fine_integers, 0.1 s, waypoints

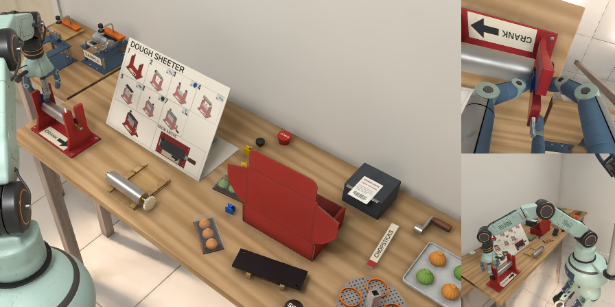R 606 13 970, -3 2 -100, 89 45 -1, 46, tips 0 -17 146, 13 9 146, -53 31 147. Base. Camera -907 -422 2076, 72 -8 -69, -11 -99 0
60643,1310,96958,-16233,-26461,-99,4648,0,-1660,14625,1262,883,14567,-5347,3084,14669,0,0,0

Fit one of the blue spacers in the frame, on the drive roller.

60649,1306,96756,-16240,-26468,-109,3180,0,-788,14237,413,-97,14054,-5209,3015,14740,7,3,4
